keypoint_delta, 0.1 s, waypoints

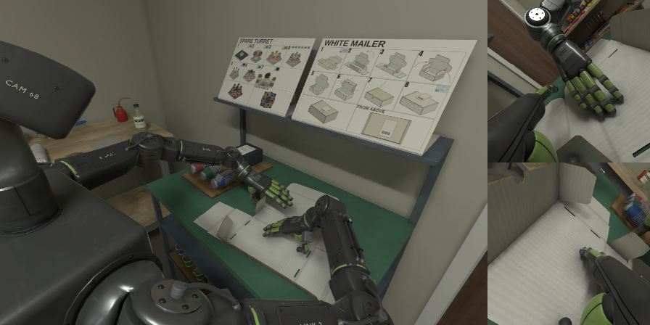R 146 625 550, 6 100 -2, -80 6 60, 96, tips 15 19 106, 26 140 100, 1 153 101, -17 145 97, -37 122 87. L 74 567 703, 31 95 -6, -76 28 59, 96, tips 16 -17 107, 26 -140 100, 4 -150 106, -17 -142 101, -37 -121 87. Base. Camera 1501, -1 48 88, 100 1 0

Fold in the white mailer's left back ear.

R498521499500496494505503486t501499501i501499501m503490510r500501498l500500500 L533519475514500491505493499t500499500r500500501 B500500500
